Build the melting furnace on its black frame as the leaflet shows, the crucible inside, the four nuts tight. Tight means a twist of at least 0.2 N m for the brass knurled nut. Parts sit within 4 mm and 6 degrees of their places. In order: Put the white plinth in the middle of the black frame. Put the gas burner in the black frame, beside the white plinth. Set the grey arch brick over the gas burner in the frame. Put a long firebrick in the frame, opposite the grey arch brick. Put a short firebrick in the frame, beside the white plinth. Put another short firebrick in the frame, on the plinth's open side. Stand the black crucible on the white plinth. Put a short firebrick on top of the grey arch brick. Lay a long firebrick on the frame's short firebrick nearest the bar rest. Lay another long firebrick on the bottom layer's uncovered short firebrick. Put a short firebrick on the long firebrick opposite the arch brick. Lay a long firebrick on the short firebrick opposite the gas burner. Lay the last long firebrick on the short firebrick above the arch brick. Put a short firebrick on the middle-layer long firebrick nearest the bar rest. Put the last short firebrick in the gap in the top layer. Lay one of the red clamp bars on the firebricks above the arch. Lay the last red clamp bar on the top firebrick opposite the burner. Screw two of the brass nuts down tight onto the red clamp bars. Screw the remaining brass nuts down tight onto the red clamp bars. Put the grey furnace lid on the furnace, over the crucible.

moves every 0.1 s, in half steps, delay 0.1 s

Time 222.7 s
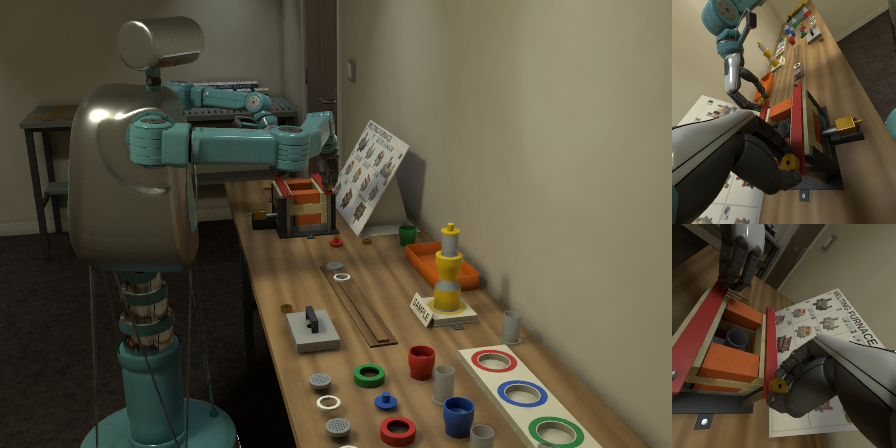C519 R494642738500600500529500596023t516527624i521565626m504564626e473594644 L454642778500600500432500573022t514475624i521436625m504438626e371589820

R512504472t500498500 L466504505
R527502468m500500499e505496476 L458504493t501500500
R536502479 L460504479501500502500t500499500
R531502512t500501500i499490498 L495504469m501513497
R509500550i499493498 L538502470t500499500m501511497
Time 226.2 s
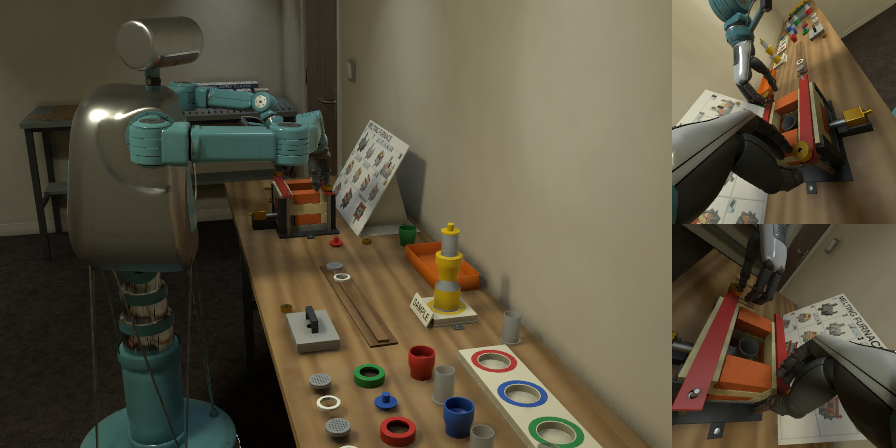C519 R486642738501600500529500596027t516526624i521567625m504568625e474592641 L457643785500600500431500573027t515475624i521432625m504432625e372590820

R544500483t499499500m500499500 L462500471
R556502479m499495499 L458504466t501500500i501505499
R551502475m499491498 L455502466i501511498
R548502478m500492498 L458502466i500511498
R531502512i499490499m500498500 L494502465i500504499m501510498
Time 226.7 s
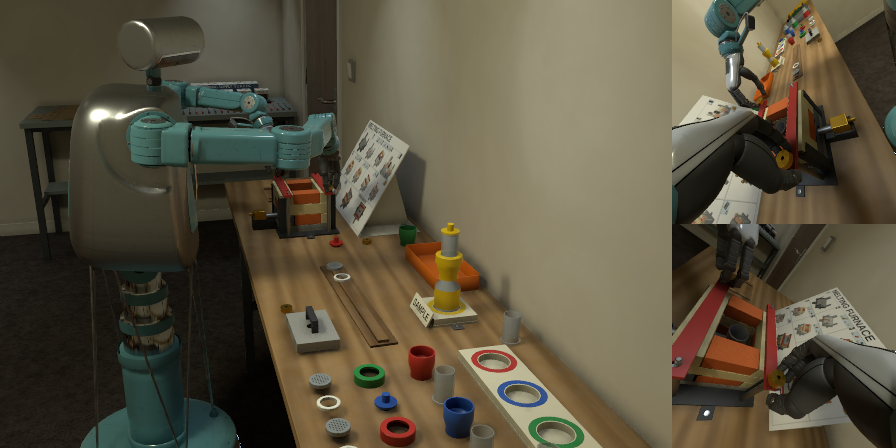C519 R497642734500600501529499596031t515526624i521575626m504567625e474593640 L448643777501600500431500573030t515474624i521432625m504425627e365588820

R509500550i500493499m500501500 L537500469i500499500m500508498
R463500559i500499500e491490549 L569502507m500502500
R424500538 L572500549i500498501m500499500
R417498498i500502500 L537498567t496499500
R444500471t509509500 L500498564t490492499
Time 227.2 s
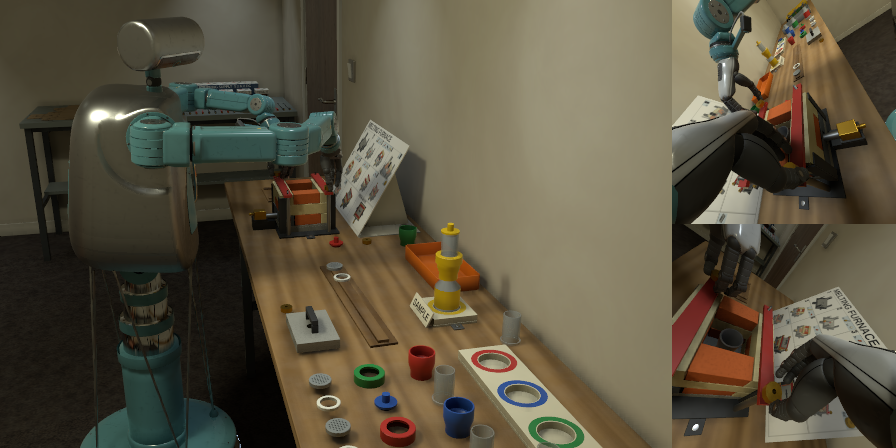C519 R489642742500600500529500596032t511521624i521567625m504567625e473592646 L458642779499600500431499573035t523483625i521432625m504433625e376591820

R498502460t503503500 L472502526t495494499
R529500472t501501500 L465498486t498498500
R544500483m500499500 L463500470t499500500
R556502479 L457504464
R553502474t499500500m499491498 L455502466i501510498
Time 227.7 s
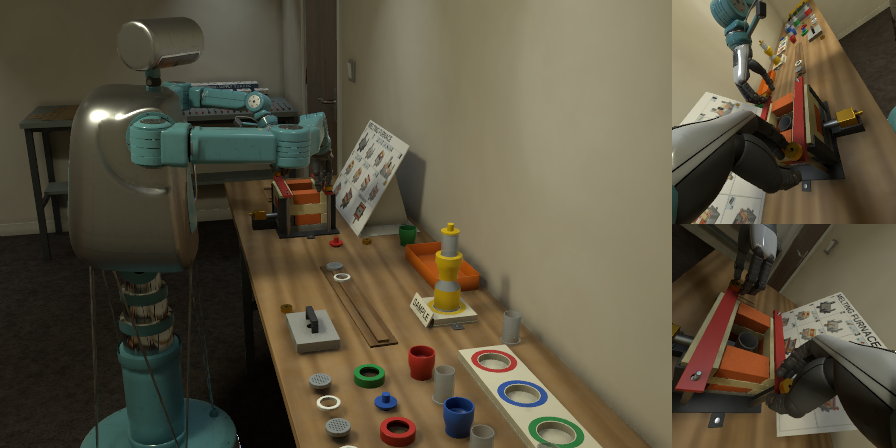C519 R492642736500600501528499596032t516526624i521570626m504575627e474592641 L452642781501600500431501573031t515474624i520424627m504431625e368589820

R549502479m500492498 L458502466i501510498
R532502514i499490499m500498500 L494502465i500503499m501510498
R508500551i499494499m500501500e488494558 L537502469i500499500
R462500557i500499500 L567502508m500502500e566504502
R424500538m500501500 L572500549m500499500e552502500
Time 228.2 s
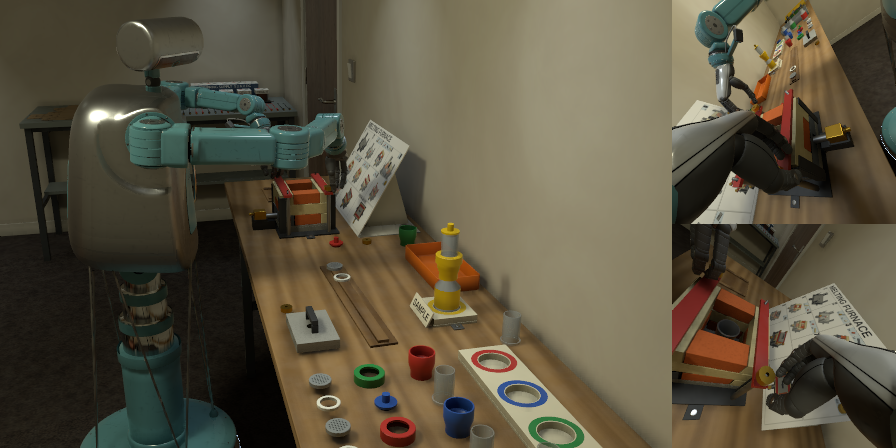C519 R499642740500600500529500596027t515526624i521567625m504567625e472592648 L452643773500600500432500573026t515474624i521433625m504433625e374590820

R419500497t505502500 L537496567t496499500
R444500471t510509500 L500498562t489490499
R498500460t503503500 L472502526t496494499
R527500473 L463498487t499498499
R544500483t499500500 L462500471
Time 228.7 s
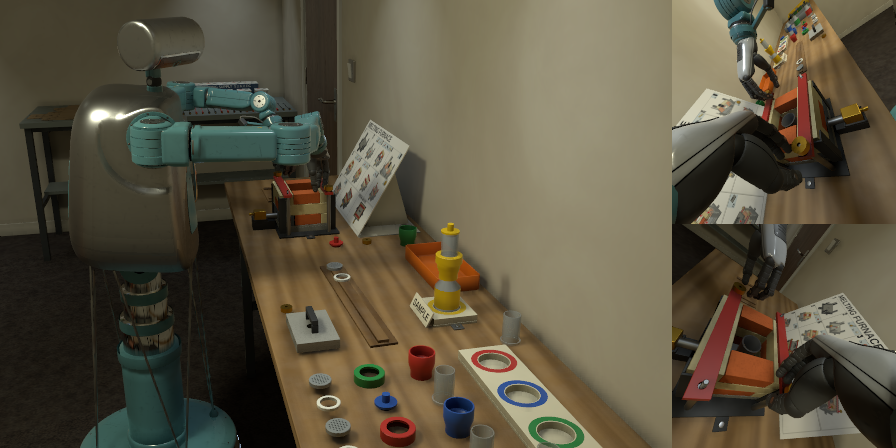C519 R487642737500600501529499596028t516526624i521567625m505570626e474591641 L455642784501600500431500573027t515474624i521430625m504432625e371589820

R556502479 L458504466i501505500
R553502474m499491498 L455502466i501511499
R548502478m500492498 L458504466i500511499m501505499
R531502512i499490499m500498500 L494502465i500504499m501510498
R508500551i499493499m500501500 L538500467i500499500m501508499
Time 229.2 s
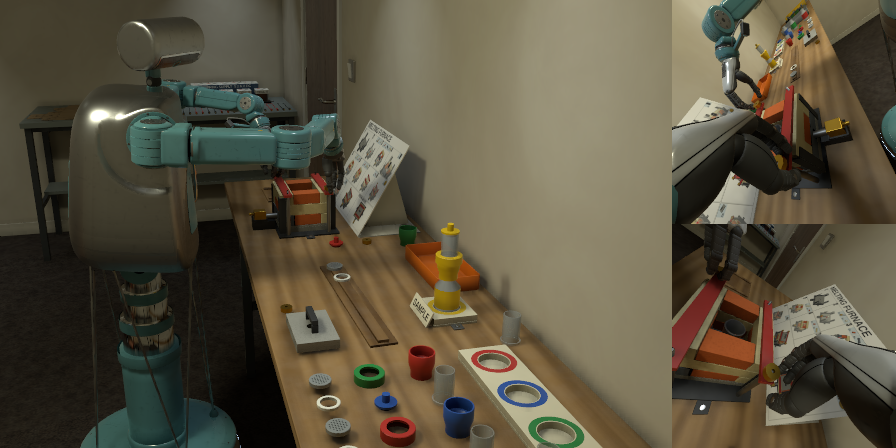C519 R499642733500600500529500596027t515526624i521570626m504566625e474593642 L447643776500600501431500573026t515474624i521434625m504430626e367589820

R463502559i500499500e489490550 L569502507m500502500
R424500538e496482515 L571500550m500499500
R419498497t505502500 L537498567t496499500
R446500470t510508500i500501500 L503498565t490492500
R499504461t503503500 L473502527t495495499
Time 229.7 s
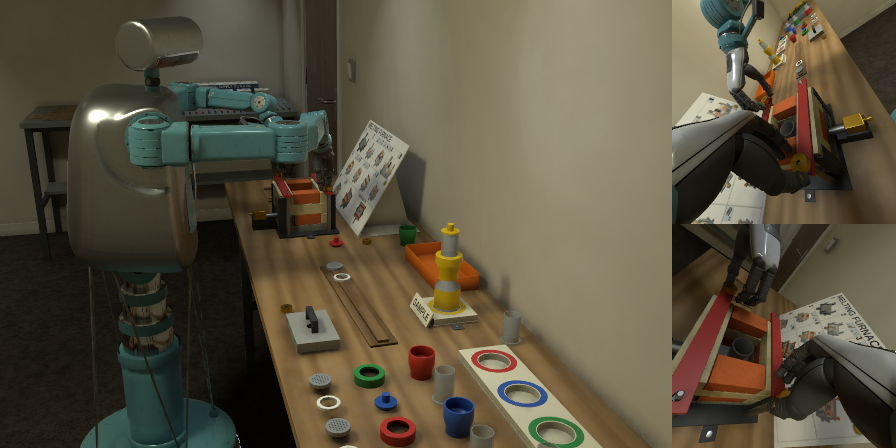C519 R487642741501600500529500596028t514524625i521567625m504568625e473590643 L458643782500600500431500573029t517477624i521433625m504432625e374590820

R527500476 L466500487t499499500
R539502496t499500500m500499500 L480502470
R545506507m499496499 L493508463
R526504506m499494499 L498506474i501507499
R508500504 Li501505499
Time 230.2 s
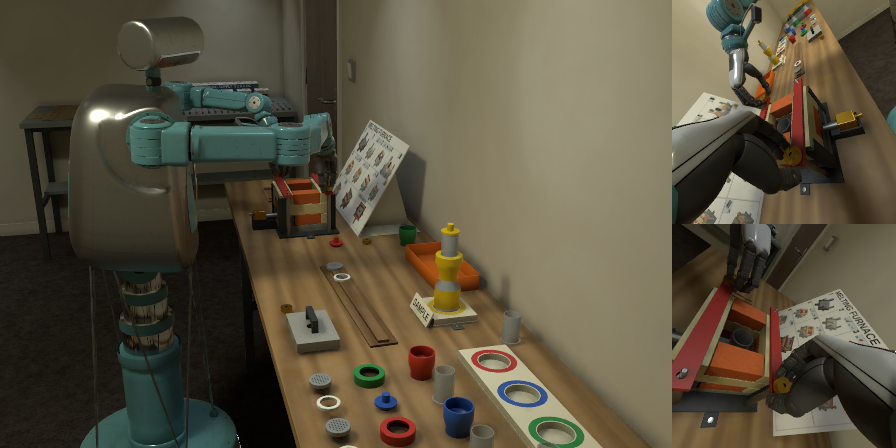C519 R493643738500600500529500596028t515526625i521568625m504569625e473592644 L454643779500600500431500573027t515474624i521431625m504432625e372590820

Rm500499500
Rm500501500 Li500501500
hold
R501498492 L491498501
R506498478 L475498503i500499500
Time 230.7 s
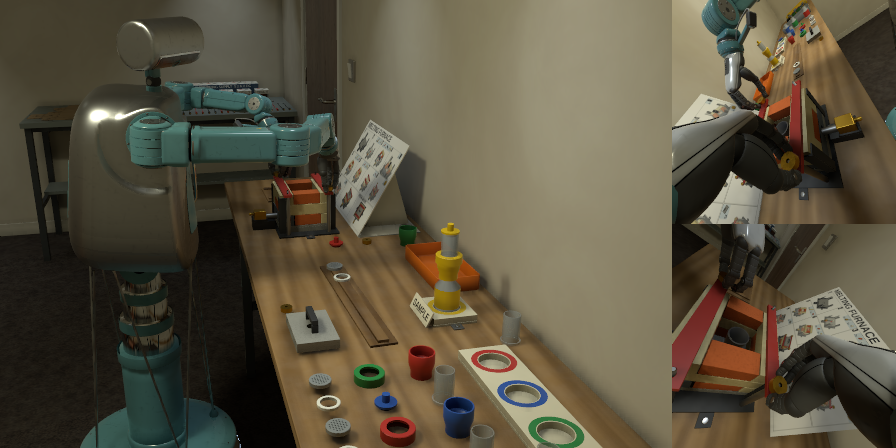C519 R494643738500600500529500596028t515526625i521568625m504568625e473592643 L453643779500600500432500573027t515475624i521433625m504432625e371590820

R516498471 L460498497
R532498472 L457498484i499502500
R535500494i499492499 L477500472m501508498
R522500534i499490498 L517502463i499500500m500510498
R487502557i500497500e488494555 L555502485i500499500m500505499
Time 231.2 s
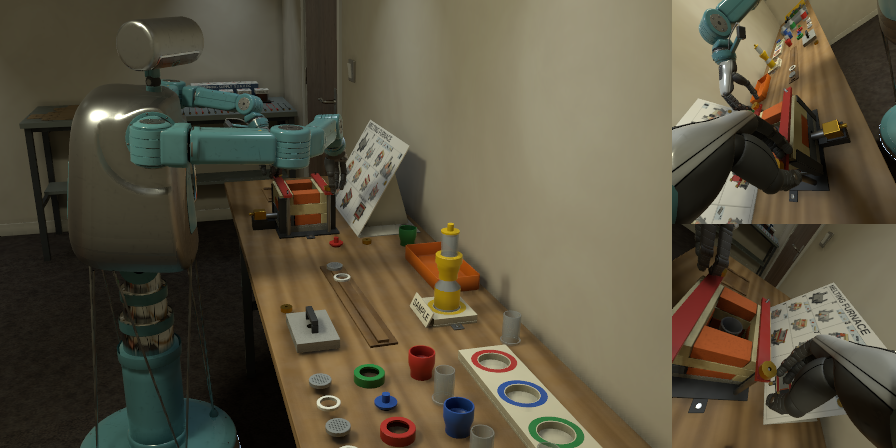C519 R500642736500600500529500596027t515526625i521567625m504568625e473593644 L449643773500600501432500573027t515474624i521433626m504432625e368589820

R439502552i500501500e493486537 L575502532498500501500m500501500
R420500519 L556498561m500499500
R425500482t509506500 L519498570t492495499
R475502462t506506499 L483502545t493491499
R514500465t502502500 L465500503t498497500
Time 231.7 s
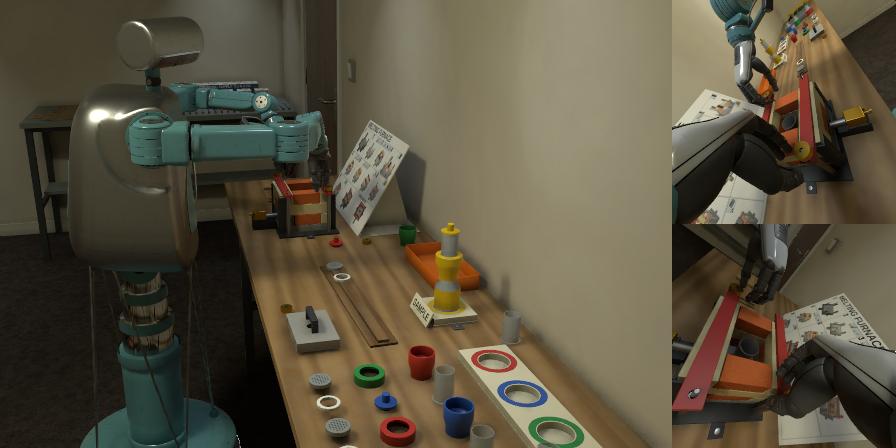C519 R486643738501600500529500596028t515525624i521568625m504568625e474590642 L457643785500600499432500573027t516475624i521432625m504433625e373591820

R536498479 L462498475t499499500
R551500482t499500500m500497499 L462500468
R554502476m499493498 L457502464i501508499
R550502474m500491498 L454502467i501512498
R540502493i499491499m500496499 L473502466i501509498
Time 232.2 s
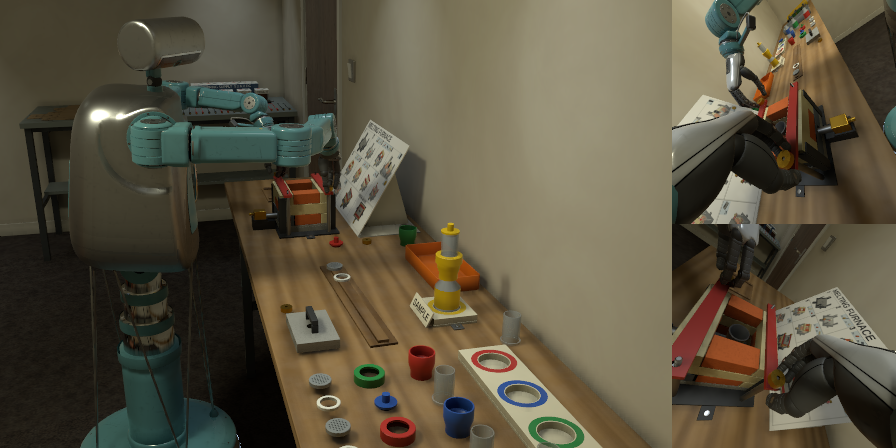C519 R497642734500600501529499596031t515526624i522575626m504568625e474592640 L448643777500600500431500573030t514474624i521432626m503424627e366589820

R523500532i499490498m500499500 L515500462i500502500m501510498
R488500558i500497499m500502500e488492558 L555500485i500498500
R439502552i500501500m500502501 L577502531i500497501m500501500e564508500
R419500517 L556500561m500499500
R425500482t509506500 L518498573t492497499
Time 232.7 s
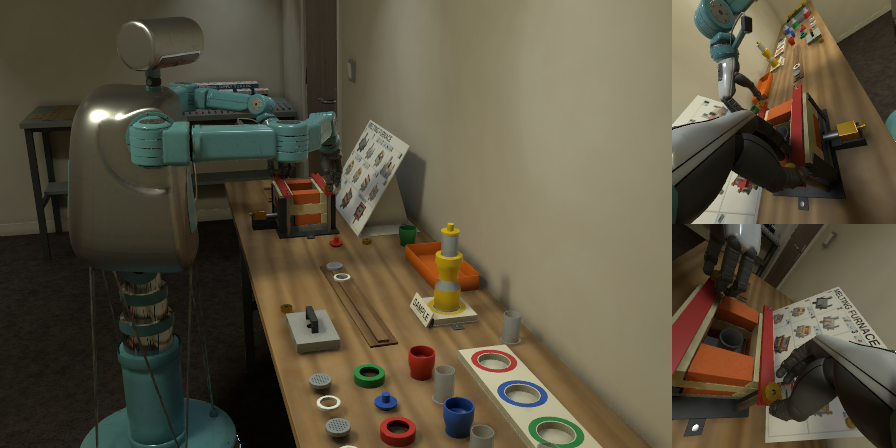C519 R490642742500600500529500596032t510521625i521567625m504568625e472590647 L457643778498600500432499573033t531481625i521432625m504433625e376591820

R476502463 L490500554t485493499
R515500467 L469502505t495497499
R536498479 L462498475
R551500482t499500500 L459500468t499500500
R555502477m499493498 L455502461i501507499
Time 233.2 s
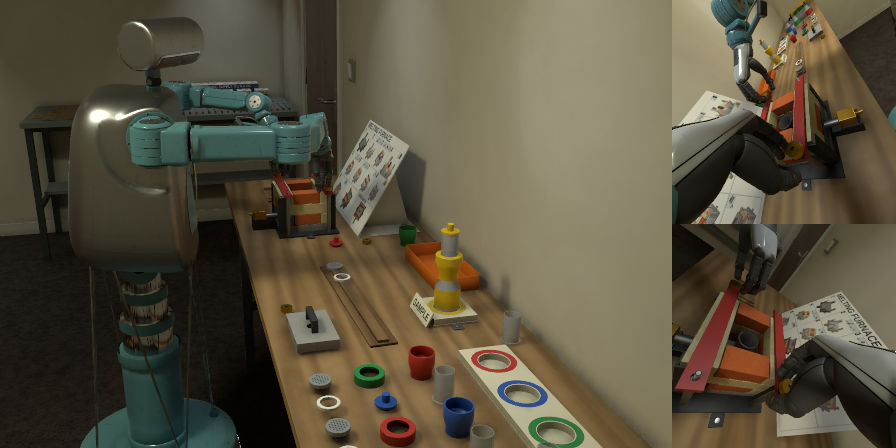C519 R492642737500600501529499596031t515526624i521569625m505574627e474590641 L453643782501600500431501572031t515474624i520423627m504432625e369589820

R552500472m499491497 L451500464i501512498
R543500491i499493499m500495498 L469504458i500512498
R522500534i499491499m500499500 L513502461i500504499m502511498
R486502559i500498500m500502501e487492557 L554502486i500499500m501505499
R439502552 L575502532m500501500
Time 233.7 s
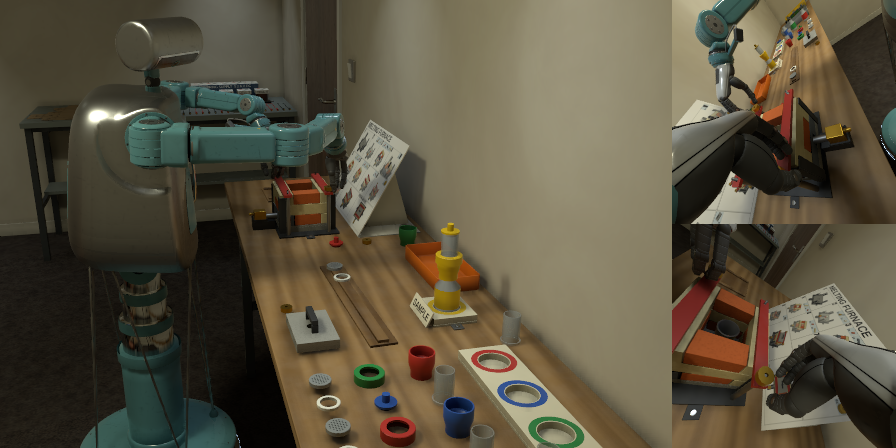C519 R498643740500600500529500596027t514525624i521566625m504567625e472591647 L452643773500600500432500573025t515474624i521435625m504433625e372590820

R420498516t501500500 L555498559i500498500m500499500
R425500482t510506500i500501500 L517498571t492496500
R474502464 L489500553
R515502467t502502500 L469502505t495496499
R534498485 L473498473t497499500
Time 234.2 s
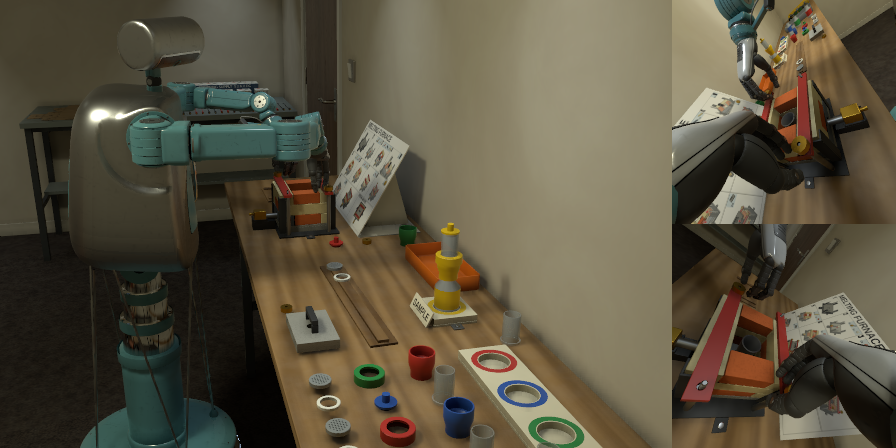C519 R487643737500600501529499596028t516526624i521568625m504570626e474589642 L456643784500600500431500573027t517474624i521432625m504433625e372590820

R544502503t499500500 L487502465t498500500i501500500
R541504505m499496499 L494506465i501503500
R515502504m500496499 Li502505500
Li500502500
Rm500500499
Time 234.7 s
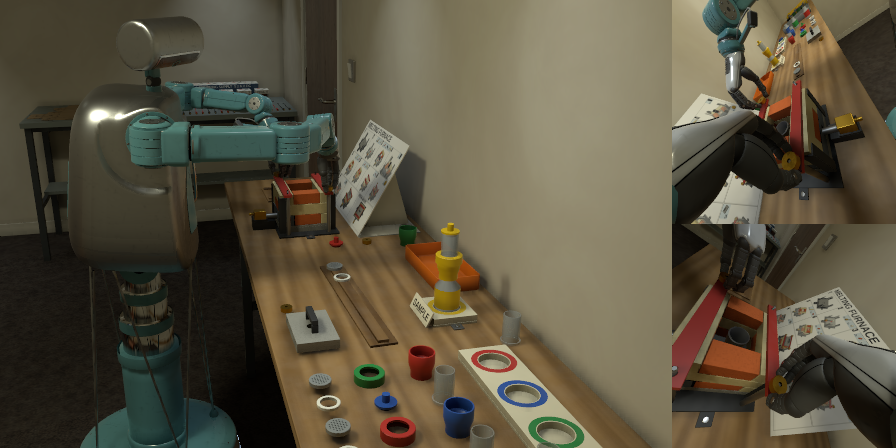C519 R494643738500600500529500596027t515526624i521568625m504567625e473591644 L454643779500600500432500573026t515474624i521433625m504433625e372590820

Rm500501500 Li500499500
R500500500t500503500i500497500m500497500 Lt500497500i500503500m500502500
R500500503t500505500i500495500m500496500 L499498498t500495500i500505500m500504500
R501498504i500495500m500495500 L498498497
Rt500500499i500495500m500495500 Lt501500500i500500499m500504500
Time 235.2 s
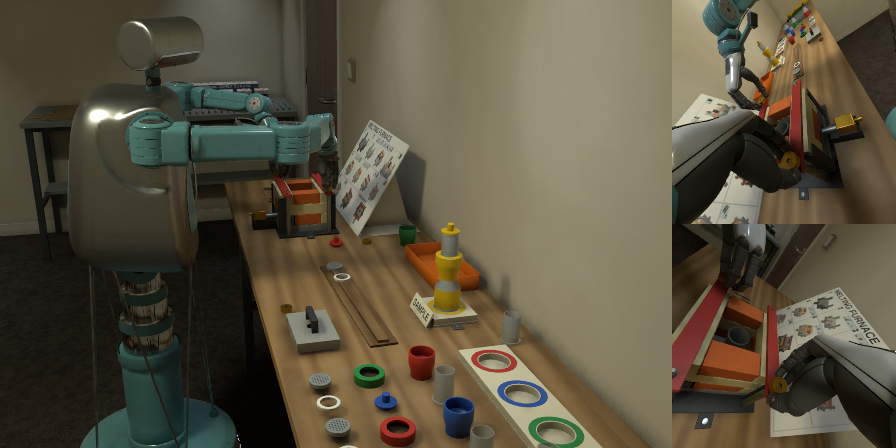C519 R494643739500600500529500596022t515527625i521565626m504564625e473591644 L454643779500600500432500573022t514473625i521435626m504436625e372590820

Ri500500499 Lt501500500i500499500m500504501
Rt500502500i500498500m500501500 Lm500504501
Rt501513498i500493498m500498499 Lt501493498i500504499m500501499
R500500500500504500500t502523494i499487496m500495498 L500500500500504500500t501485496i499509498m500503498
R500500500500506500500t503526491i499485494m500493497 L500500500500506500500t501482495i499510497m500503497
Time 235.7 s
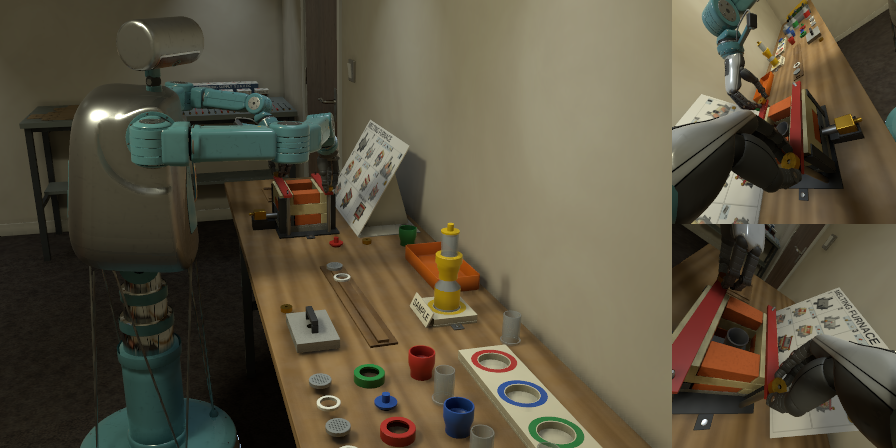C519 R494643739500600500530500595020t515528625i521562625m504562625e473590645 L454643778500600500432500574020t515472624i521435625m504437625e372590820

R500500500500510500500t503526491i499484494m500493497 L500498500500510500500t501482495i499511497m500505498
R501500502500514500500t503528490i499483494m501492497e500486500 L500498500500514500500t501481494i500512496m500506497
R501500502500520500500 L502498499500520500500
R503498500500526500500t504528490 L502498499500526500500
R503500500500530500500t506528489i499484494m500492496 L499498498500530500500t501480493
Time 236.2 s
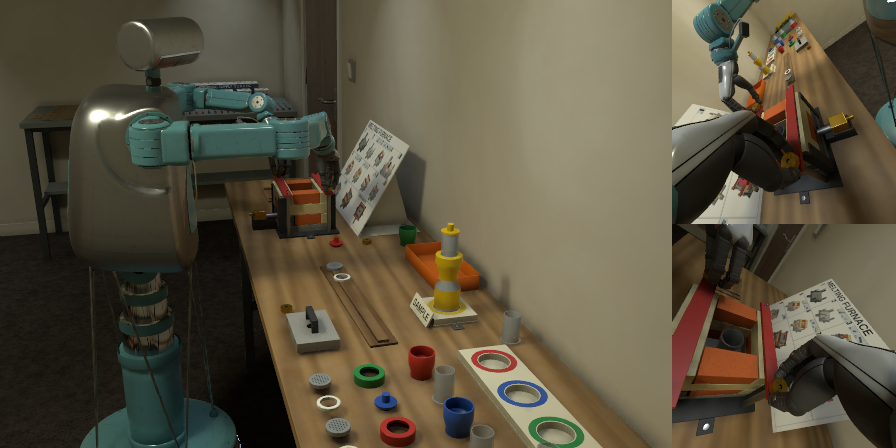C519 R493643739500600500544500590019t512529624i521561625m504562625e473588645 L454643779500600500444500583018t515470624i522436625m504438625e375591820

R503500500500530500500 L499498498500530500500t501482494
R504500499500530500500 L499498498500530500500t500479493i499513496
R504498499500532500500 L500498497500530500500t500477492i499515495m501507497e522496499
R503498498499532498500t510528490 L499498498500530500500t499474490i499517494m501508497
R503498498500532497500 L498498497500530500500t498474490m501507497
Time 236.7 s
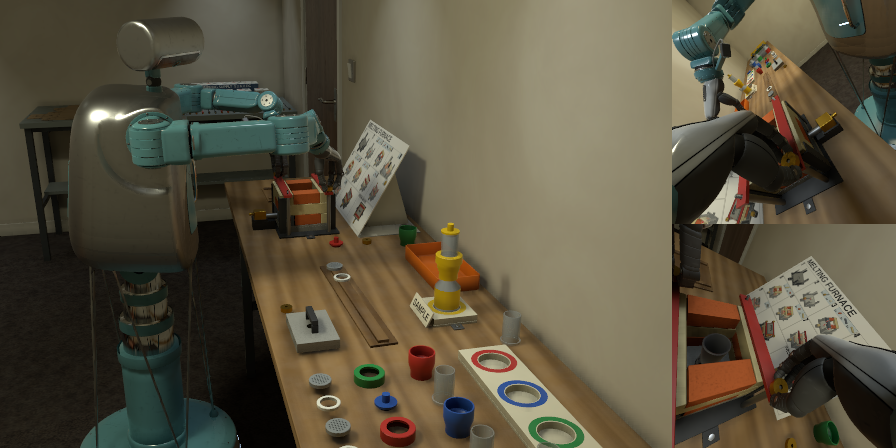C519 R493643739500600500566500575018t510529624i522561625m504563625e473586647 L454643779500600500468500595017t519470624i521436625m504439624e381591820

R503498498502532499500 L498498497500530500500t497475490
R503498498500532500500 L498498497501532502500t496475490
R503498498499532498500t512528489 L498500497501532502500
R503498498499532498500 L498498497500532500500
R503498498500532500500 L496498498500532500500t495475490
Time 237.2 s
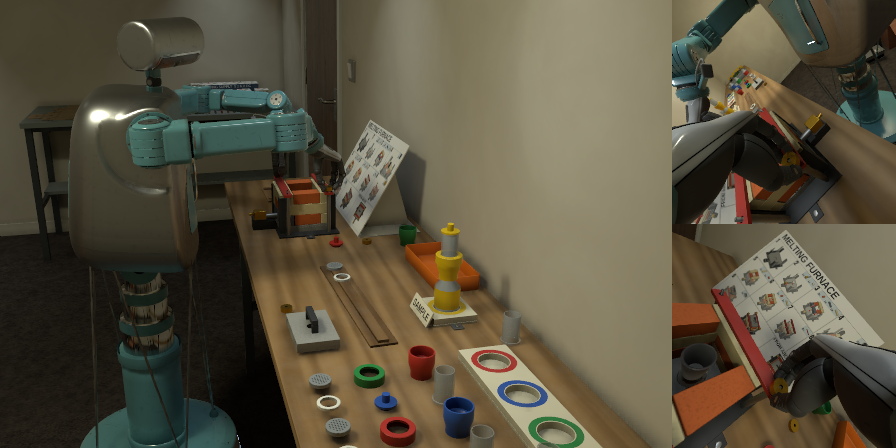C519 R494643739500600500584499554018t510529624i522561625m504563625e471586652 L454643779501600500494500600017t518470624i521435625m504440624e387593819

R502498499500532500500t513528489m501490496e492514520 L495500496501532502500
R502498499500532500500e491524521 L493500497501532502500
R502498499500530500500t515529490e491526521 L494498499501530502500
R498498501500518500500 L497500500500518500500t495474490i499516494
hold
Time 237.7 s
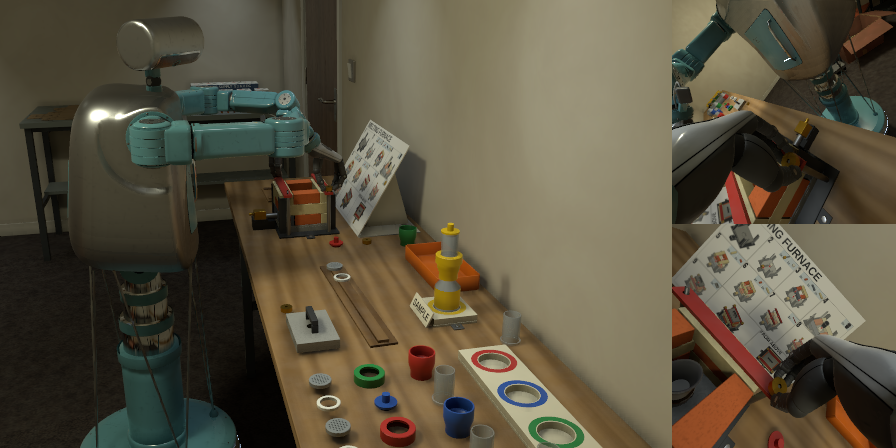C519 R494643739500600501594500533018t512529624i522561625m504562625e469590656 L454643779501600500518500598017t517470624i521436625m504439624e393593817

hold
L499500498501502502500
R500500500500502500500
hold
Lt494475490
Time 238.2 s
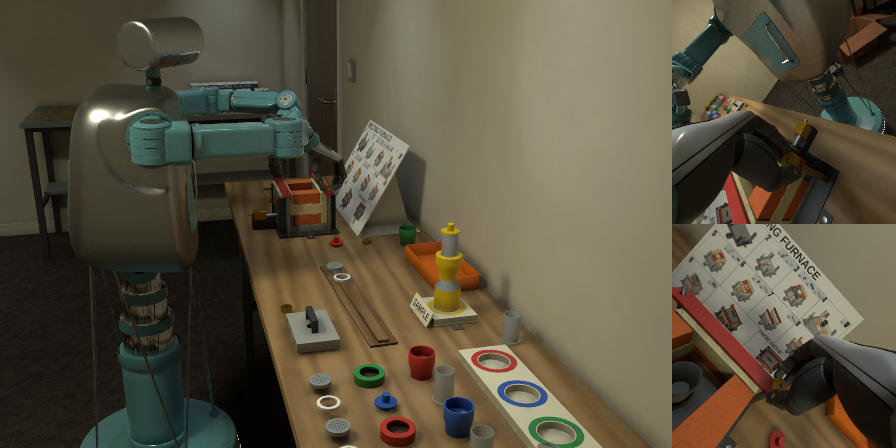C519 R494643739500600500595500533018t516529625i522561625m504562625e469590657 L454643779500600500518500598017t517470624i521436625m504439624e393593817

Rt504515496i499491497m500496498 Lt496487496i499508497m501504498
Rt500499500i500499500m500499500 Lt501500500i500501500m500501500
Ri500501500m500501500 Lt500501500i500499500m500499500
Rt500499500i500502500m500502500 Lt500501500i500498500m500498500
Rt501499500i500502500m500502500 L497500500t499501500i500498500m500497500
Rt501498500i500503500m500503500 Lt499502500i500497500m500497500
Rt500495499i499507500m500506500 Lt498504499i500497500m500493500
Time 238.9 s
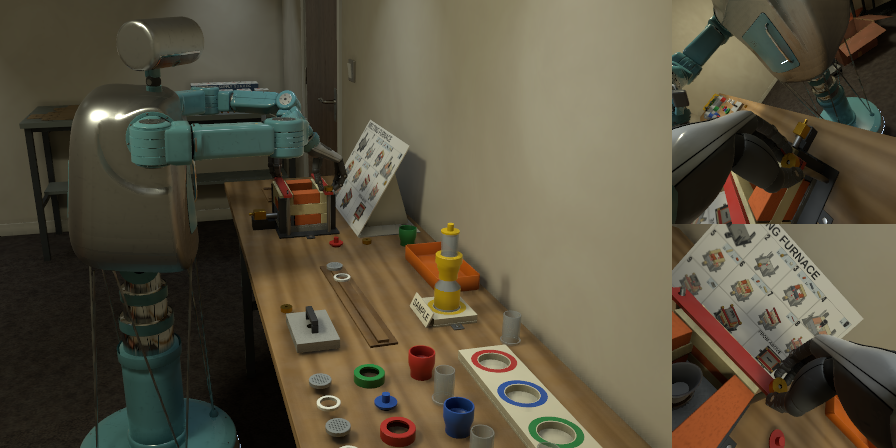C519 R494643739500600500595500532024t516526625i523564626m504565625e469590657 L453643778500600500519500598024t518474624i521433625m504436625e393593817

Rt499496500i499505500m500505500 Lt497504499
Rt499498500m500503500 Lt497502500i500498500
Ri499501500 Lm500499501
R500500500500482500500t500501500 L500500500500482500500
R500500500500448500500 L500500500500448500500
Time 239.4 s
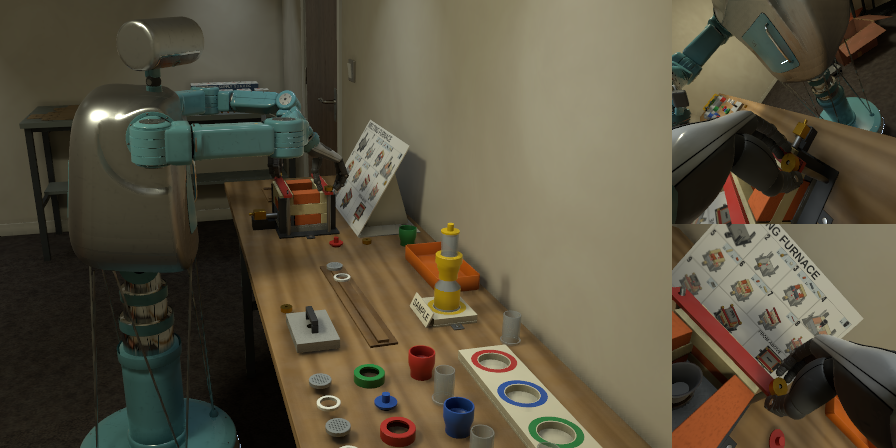C519 R494643739500600500593500536032t516523625i521570626m504570625e470590656 L454643778500600500514500599031t515477624i521430625m504430625e392593818

R500500500500422500500 L500500500500422500500
R499500498500414500500 L500498500500414500500
R502500499500414500500 L500500500499414498500
R502500499500414500500 L500500500499414498500
R500500500500432500500 L500498500499434498500
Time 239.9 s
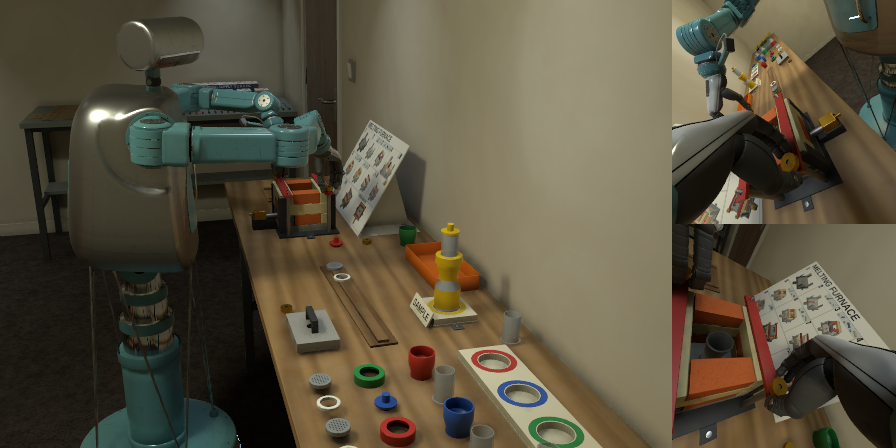C519 R494643739500600500544500590032t516523625i521570626m504570625e473593645 L454643778500600501443499582031t515477624i521430625m504430626e374591820

R500498500502466499500 L501498502497466500500
L501500502498490501500
L501502502
R500502500
hold
